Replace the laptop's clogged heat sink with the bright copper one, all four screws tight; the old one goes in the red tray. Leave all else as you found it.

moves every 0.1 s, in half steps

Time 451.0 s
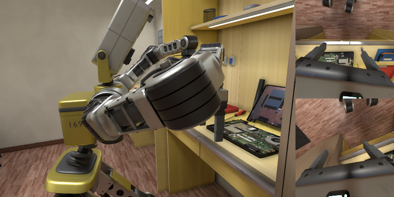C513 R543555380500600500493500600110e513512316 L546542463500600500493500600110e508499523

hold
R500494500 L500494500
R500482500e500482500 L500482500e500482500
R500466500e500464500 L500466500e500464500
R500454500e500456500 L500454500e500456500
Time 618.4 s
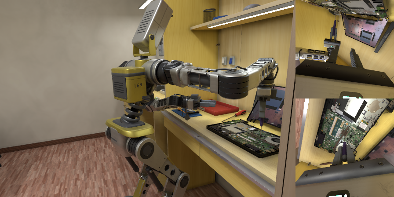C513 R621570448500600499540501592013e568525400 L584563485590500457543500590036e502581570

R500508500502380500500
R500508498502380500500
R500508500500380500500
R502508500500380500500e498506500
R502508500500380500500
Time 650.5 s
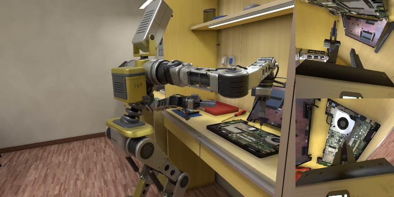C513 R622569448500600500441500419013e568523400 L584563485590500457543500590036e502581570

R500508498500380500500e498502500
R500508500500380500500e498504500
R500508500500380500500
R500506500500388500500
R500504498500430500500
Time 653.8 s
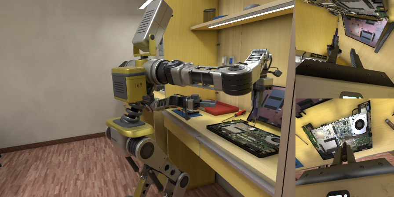C513 R617560457500600500519500402013e572522402 L585563485590500457543500590036e502581570

R457494601500564500500
R452500608502564502500
R451500610502564500500
R451498610502564500500
R451500610502564500500e563466577
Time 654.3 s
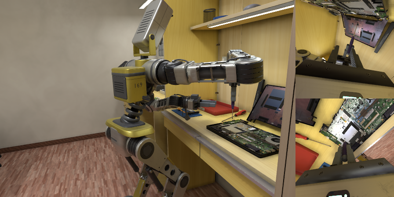C513 R604559487500600500460500408013e587515415 L585563485590500457543500590036e502581570

R453500611500564500500e562458589
R453498611500566500500e557460596
R451500610502566500500e548464607
R453500611502564500500e539466611
R453500611502564500500
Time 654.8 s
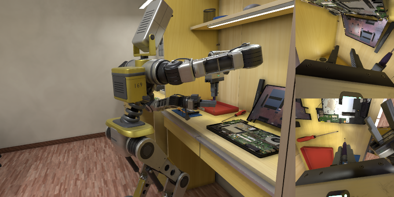C513 R591560518500600499415500447013e602505443 L585563485590500457543500590036e502581570

R453500611502566500500
R453500611502566500500
R453500611502564500500e494476621
R453500611502564500500
R455504603502564500500
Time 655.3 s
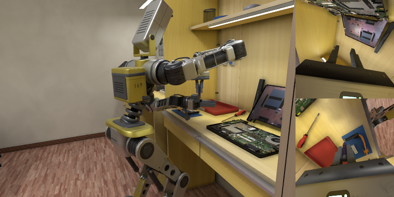C513 R578560548500600499400500505013e603498477 L585563485590500457543500590036e502582570

R461512594502564500500
R472528572502564500500
R481540547502564500500e483508550
R492536527500564498500e487502532
R496524518500560498500e491502521
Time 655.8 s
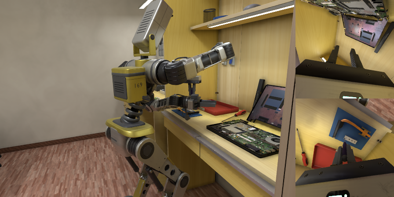C513 R571568563500600500421501561013e597499496 L585563485590500457543500590036e502581570

R498512510502538500500e496502507
hold
R500500498500502500500
hold
hold
R500502500
